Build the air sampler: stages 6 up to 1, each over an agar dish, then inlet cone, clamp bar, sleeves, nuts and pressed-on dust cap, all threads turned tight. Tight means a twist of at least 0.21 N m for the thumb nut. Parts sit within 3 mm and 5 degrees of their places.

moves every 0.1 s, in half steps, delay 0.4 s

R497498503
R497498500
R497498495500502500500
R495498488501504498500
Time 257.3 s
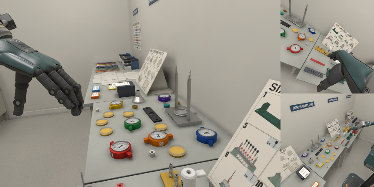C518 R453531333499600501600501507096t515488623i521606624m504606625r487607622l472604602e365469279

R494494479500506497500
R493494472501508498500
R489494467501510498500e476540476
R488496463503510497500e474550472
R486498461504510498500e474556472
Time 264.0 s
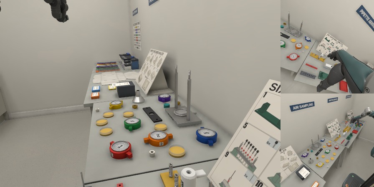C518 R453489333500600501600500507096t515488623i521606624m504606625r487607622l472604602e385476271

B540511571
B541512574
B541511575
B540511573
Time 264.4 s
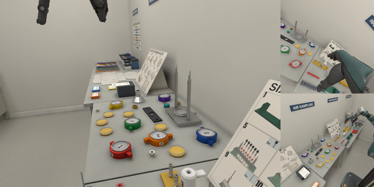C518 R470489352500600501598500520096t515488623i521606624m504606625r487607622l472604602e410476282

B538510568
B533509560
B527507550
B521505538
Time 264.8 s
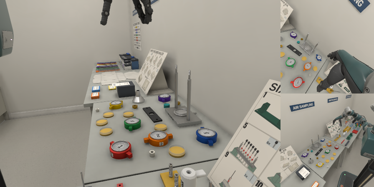C518 R492489390500600501591500541096t515488623i521606624m504606625r487607622l472604602e449476307

B514503525
B506501511
hold
hold
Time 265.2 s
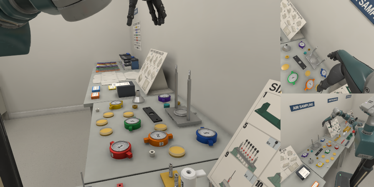C518 R504489424499600500582500557096t515488623i521606624m504606625r487607622l472604602e476476335

hold
hold
hold
hold
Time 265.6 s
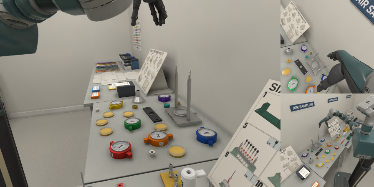C518 R506489433500600501579500561096t515488623i521606624m504606625r487607622l472604602e482476342

hold
hold
hold
Ri501500500r500495501
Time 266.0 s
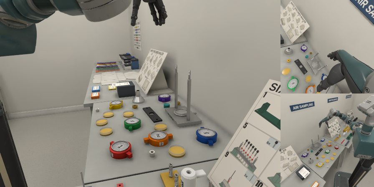C518 R506489432500600501579500561096t515488623i521606624m504606625r487607622l472604602e483476342

Rm501500500r500472499l501485506
Ri502500500m502500500r501440477l505454502
Rr502440452l507436478
Rr504464447l506451454
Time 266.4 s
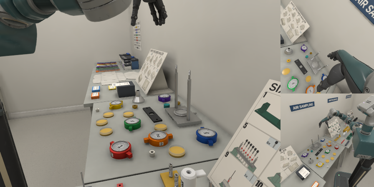C518 R506489432500600501579500561096t515488623i521606624m504606625r487607622l472604602e483476342

Rl504479458
Rr500500487l501499476
hold
R495506503500502500500t500504501i501493501m500496500r500500499l501501497
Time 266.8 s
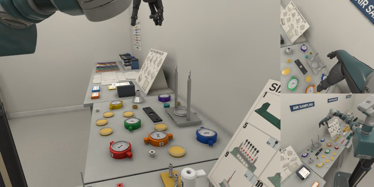C518 R506489432500600501579500561096t515488623i523605624m506606625r490542589l477547596e483476342

R486520509500506500500t500510501i501492501m500490500
R473542519498510499500t500511501i500493501m500489500
R458568527498516499500t500506500i500495500m500495500l500500499
R448586535498522499500t500502500i500498500
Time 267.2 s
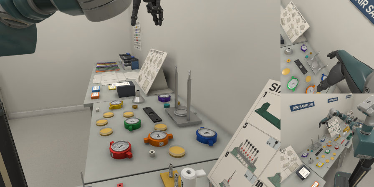C518 R506489432500600501579500561096t515488623i523605624m506606625r490540567l478539561e483476342

R442598539498524499500t500511501i500493500m500495500r500500498l500500498
R442602542497526497500t500501500i500499500m500498500r500501500l501500500
R440602541496526499500r500501500
R440602541497524500500r500500501l500500501
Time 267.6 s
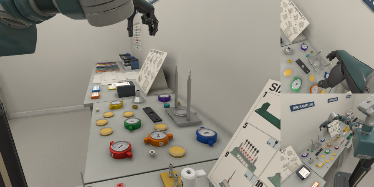C518 R500500437500600500585500553083t515498624i524596626m506596625r490540566l479539560e484479344

R440602538498522499500e508570573
R440602535498516499500e497566570
R438602534496508499500
R438602531496498499500
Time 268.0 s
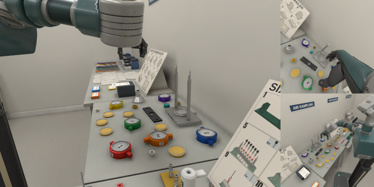C518 R487522445501600498593500536078t515501624i524594626m506594625r490541566l479539560e490491358

R438602528498490499500
R435602525498486499500
R435602525497484500500e475550529
R439596524497484500500e475542529
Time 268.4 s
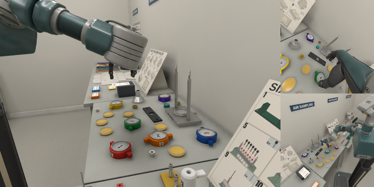C518 R476542452501600497596500527080t515500624i524594625m506595625r490540566l478539560e490506374

R449582522498486499500e475538523
R459566517498490499500e477532517
R470546510498494499500e485522511
R482526505500496500500
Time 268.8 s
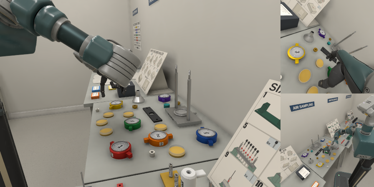C518 R461566458502600494593500537080t515500624i524594625m506595625r490540566l478539560e484519381

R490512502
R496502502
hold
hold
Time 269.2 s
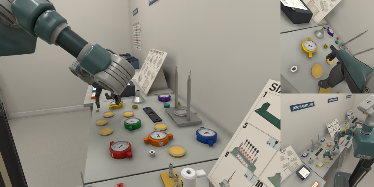C518 R453579461503600493590500543080t515500624i524594625m506595625r490540566l478539560e479526386

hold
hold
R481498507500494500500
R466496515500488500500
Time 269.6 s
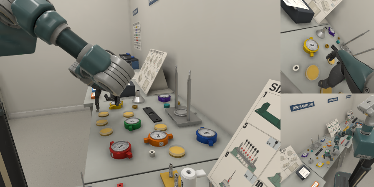C518 R453580461503600494590500544080t515500624i524594625m506595625r490540566l478539560e478527386

R460494518500488500500
R466496515498490499500
R479498508
hold
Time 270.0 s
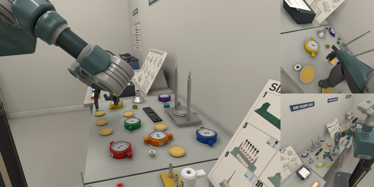C518 R451580462503600494589500546080t515500624i524594625m506595625r490540566l478539560e478528387

R497500500
hold
R496498502
R486498504
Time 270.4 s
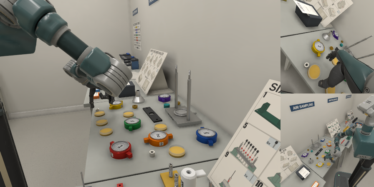C518 R445579464504600493586500551080t515500624i524594625m506595625r490540566l478539560e476530391

R476500509
R474500509e493508520
R476500509
hold
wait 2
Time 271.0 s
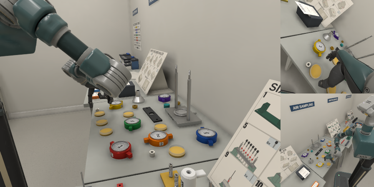C518 R443579465504600493586500551080t515500624i524594625m506595625r490540566l478539560e475531393

hold
R497512500t500504500i500498500m501497500
R499524502503500500500t500505500i500496500m501495500
R499534502t500502500i500499500m501500500
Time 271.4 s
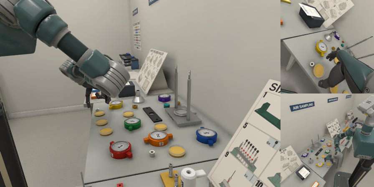C518 R440579466504600493586500551080t515500624i524594625m506595625r490540566l478539560e474532396

R497536500500500500500t500510501i500495501m500496500r500500499l500500499
R497536500t500501500i500498500m500498500r500500499
R497534500t500508500i500497500m499495500e497502497
R498526499t500513499i500494500m499493499r500500497l501500497
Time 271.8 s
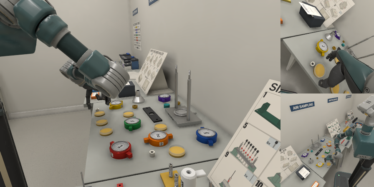C518 R440582466504600494586500551075t515502624i524592625m507592625r490540566l478539560e474533395

R499518502t500497500i500501500m500501500r500500501l501500501
R497510500m500502500
Rt500489500r500500502l500500502
Rt500491499
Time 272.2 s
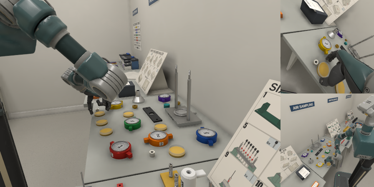C518 R440589466504600494586500551067t515507625i524589626m507589625r490540565l478539559e472534394

Rt500493499i500502499
R497504497t500502500i500500499m500497500
R498496499t500510501i500493500m500492500
R498488499t500514500i500487500m500488500
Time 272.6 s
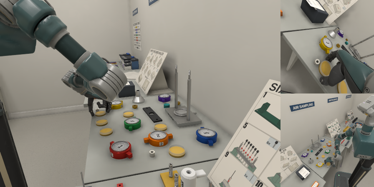C518 R441591467504600495586500551065t515508625i523588626m506589625r490540566l479539560e472534394

R497488500t500512500i500488500m500490500
R497494500t500502500i500498500m500499500
Rt501506499i500498500m500498499r500501498l500500498
Rt501512499i500496500m500496499r500500497l501500497
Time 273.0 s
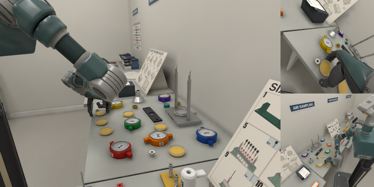C518 R440591466504600494586500551066t515506624i523588625m506586625r490540566l479539560e472534393

hold
R497496500t500512499i499492500m500492499r500500497l501501497
R498478499i499491499r500500497
R507458498t500512498m500491498l500500498
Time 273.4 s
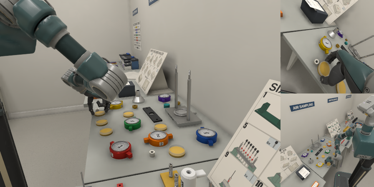C518 R440590466504600494586500551051t515513624i524580625m506580625r490540566l479539559e472534394

R538444490t501513498m500493499r500500497l500500498e534466482
R571442480e550446458
R599460472t501514498i499494499r500501497l500501498e549436432
R614482467e541432417
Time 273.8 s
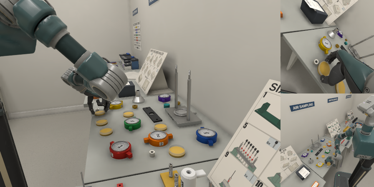C518 R440588466504600494586500551048t515515624i524579626m506578625r490540562l479540556e472534394

R621494465e533430414
R623496466r500501498l500501498e525432420
R620496467e515438428
R620496467e509442436
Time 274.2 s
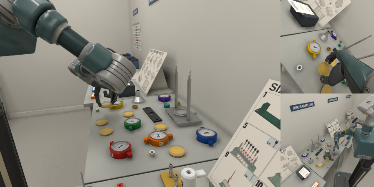C518 R455577463504600494586500551048t515514624i524578625m506578625r490540559l479540553e481524385

R620496467r499501499e503450445
R623496466501500498500e501454453
R621496468e502460464
R621496471
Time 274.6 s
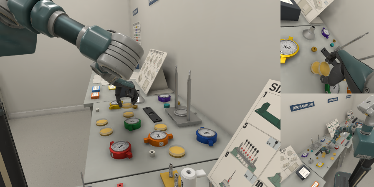C518 R481577455503600494586500551048t515515624i524578625m506578626r490541557l478541551e486510369

R621496481
R618496489
R605496502
R587496507
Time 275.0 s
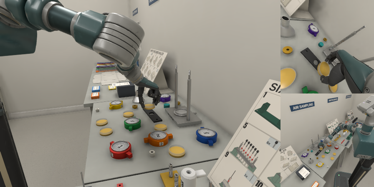C518 R508576448503600494586500552048t515515624i524578625m506578626r490542556l478542551e487500359

R560496510
R539498507e508496521
R517498505
hold
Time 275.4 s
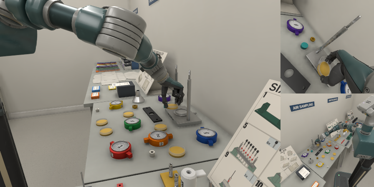C518 R531576446503600494586500552048t515515624i524578625m506578626r490542556l478542551e489497361

hold
hold
hold
R493510502
